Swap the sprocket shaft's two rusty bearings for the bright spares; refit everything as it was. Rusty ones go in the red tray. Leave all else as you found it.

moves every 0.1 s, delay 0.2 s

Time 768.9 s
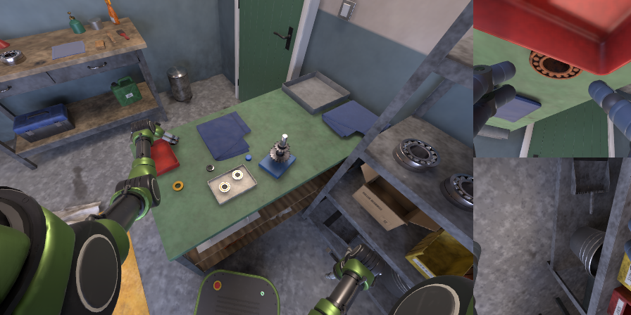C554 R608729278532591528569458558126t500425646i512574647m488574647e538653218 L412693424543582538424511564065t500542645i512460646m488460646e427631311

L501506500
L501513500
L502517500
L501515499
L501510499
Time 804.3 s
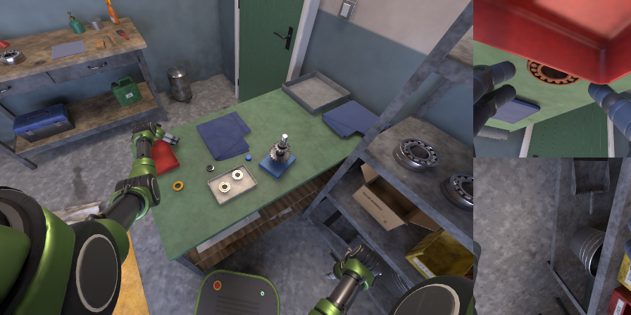C554 R608729278532591528569458558126t500425646i512574647m488574647e538653218 L412694425543582538424510564065t500542646i512460646m488460646e428631311

hold
hold
L500506499500501500500
L500513499
L500516499
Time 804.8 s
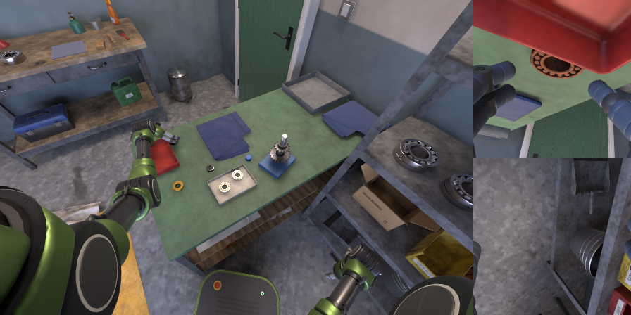C554 R608729278532591528569458558126t500425646i512574647m488574647e538653218 L413693424543582538424511564065t500542646i512460646m488460646e428631311

L500514499
L500509499
hold
hold
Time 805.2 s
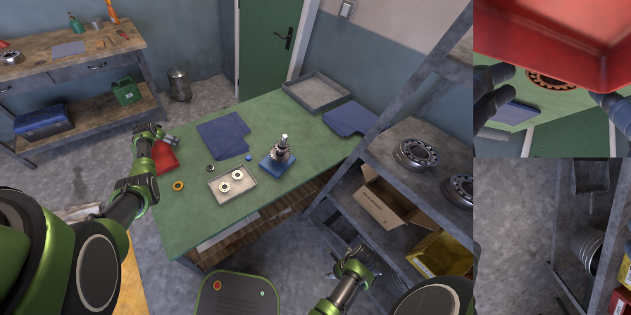C554 R608729278532591528569458558126t500425646i512574647m488574647e538653218 L412698425544582538424511565065t500542646i512460646m488460646e427630312

hold
hold
L501493499
L501487499
L501482499
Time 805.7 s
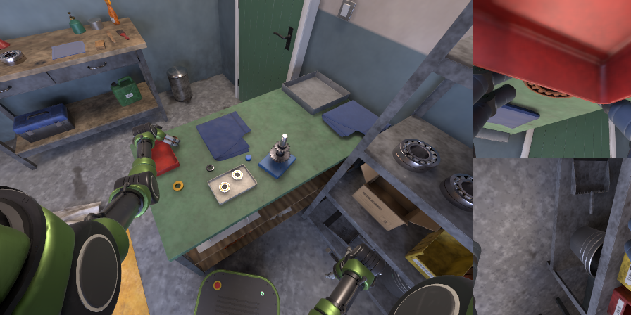C554 R608729278532591528569458558126t500425646i512574647m488574647e538653218 L412699425544582538424511564064t500542646i512460646m488460646e427630312

L501482498
L500487498
hold
hold
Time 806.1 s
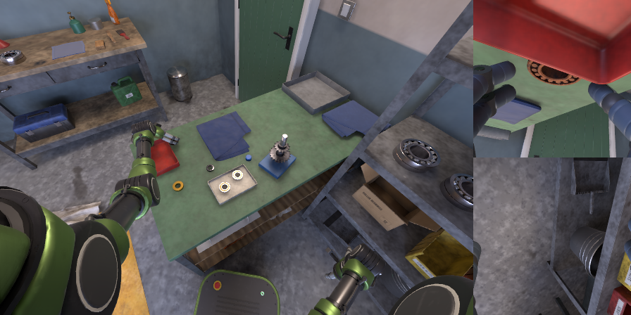C554 R608729278532591528569458558126t500425646i512574647m488574647e538653218 L412694424543582538424511564065t500542646i512460646m488460646e427631311

hold
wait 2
L501506499
L500513499
L500516499499500500500
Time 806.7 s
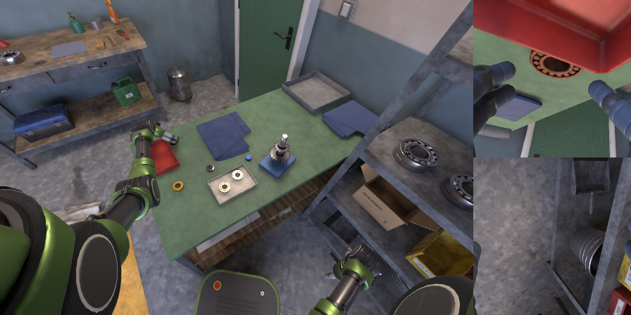C554 R608729278532591528569458558126t500425646i512574647m488574647e538653218 L412693424544582538424511564065t500542646i512460646m488460646e427631311

L500514499
L500509499
hold
L501500499
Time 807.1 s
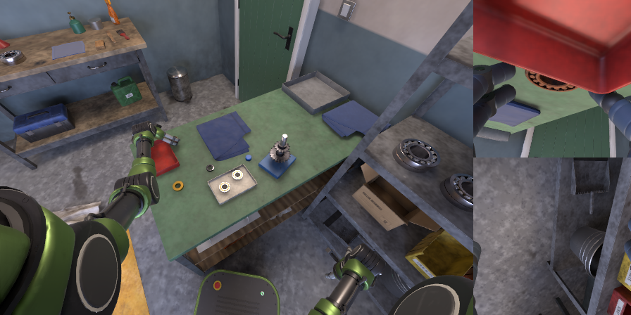C554 R608729278532591528569458558126t500425646i512574647m488574647e538653217 L412699424544582537424511564065t500542646i512460646m488460646e427629312

hold
hold
L501493499
L500487499t500499500
L500482499
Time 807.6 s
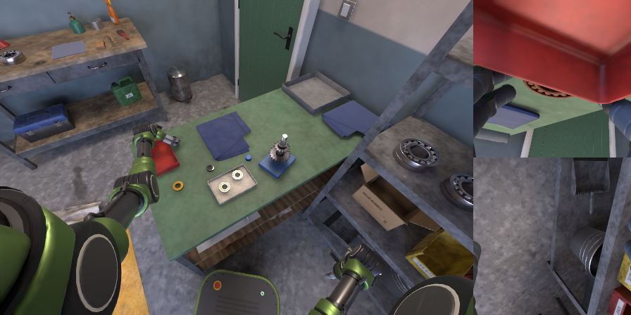C554 R608729278532591528569458558126t500425646i512574647m488574647e538653218 L412699425544582537424511564065t500542645i512460646m488460646e427629313

L500482499
L501487498
hold
hold
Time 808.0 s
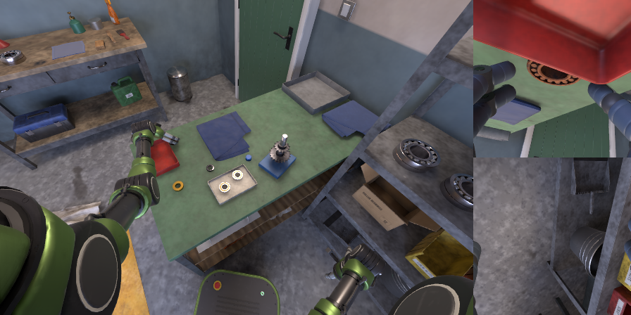C554 R608729278532591528569458558126t500425646i512574647m488574647e538653218 L412693425543582537424511564064t500541645i512460646m488460646e427631311

hold
hold
L501506500
L501513500501499500500
L501516500
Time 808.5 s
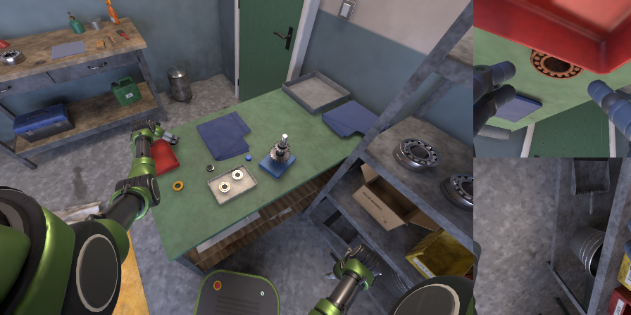C554 R608729278532591528569458558126t500425646i512574647m488574647e538653218 L412693424544582537424511564064t500541645i512460646m488460646e427631311

L501515499
hold
L501504499
hold
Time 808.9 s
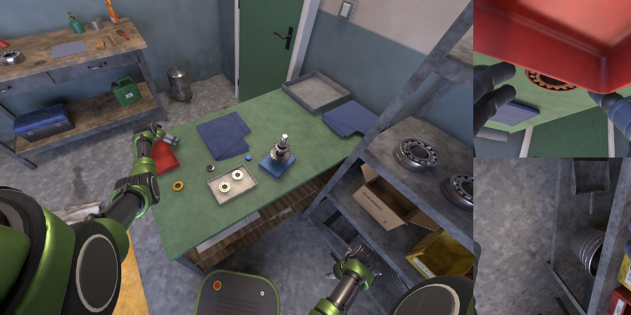C554 R608729278532591528569458558126t500425646i512574647m488574647e538653218 L413698425543582538424511564064t500541645i512460646m488460646e427630312

hold
Lt500501500
L500499499
L500496499
L500490499
L500484499
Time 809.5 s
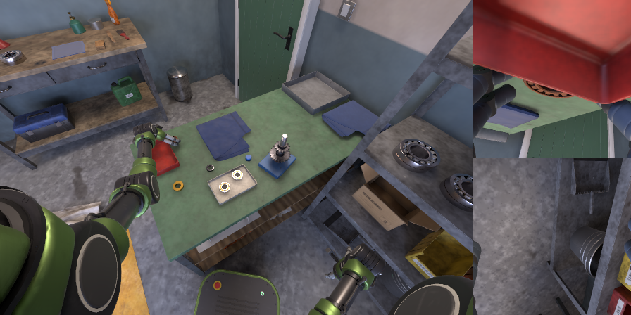C554 R608729278532591528569458558126t500425646i512574647m488574647e538653218 L413699425543582538424511564064t500541645i512460646m488460646e427630312

L500481499
L501484499
hold
hold
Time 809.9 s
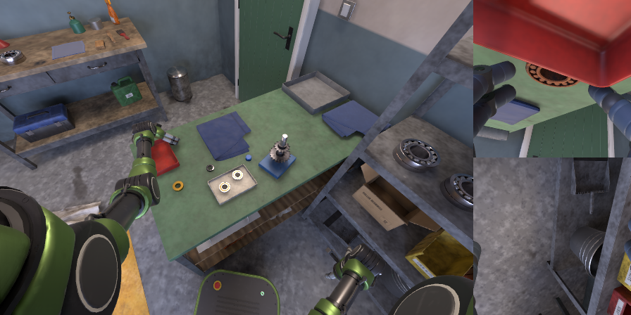C554 R608729278532591528569458558126t500425646i512574647m488574647e538653218 L412694425543582538424511564065t500542645i512460646m488460646e427631311

hold
hold
hold
L500506498
L499512498
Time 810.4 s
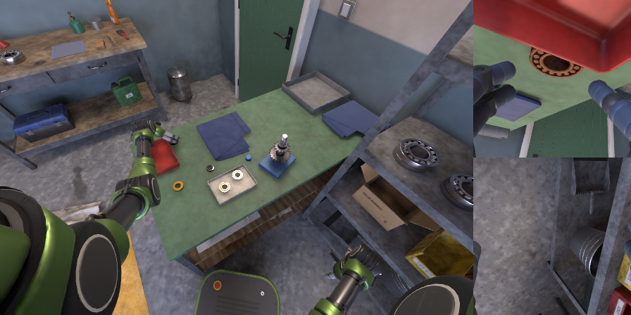C554 R608729278532591528569458558126t500425646i512574647m488574647e538653218 L413693425543582538424511564065t500542645i512460646m488460646e427631311

L499516497
L499514498
L500510498
hold
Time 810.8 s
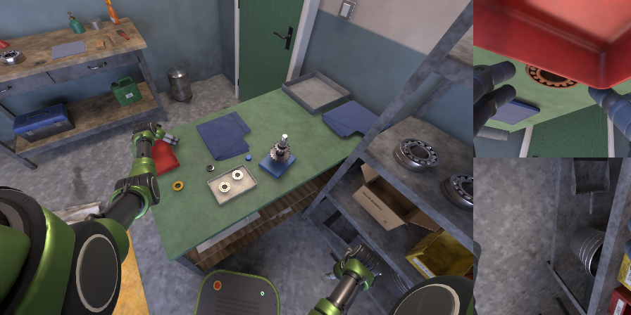C554 R608729278532591528569458558126t500425646i512574647m488574647e538653218 L412698425543582538424511564065t500542645i512460646m488460646e427630312

hold
hold
L501493499
L500487499
L500482499
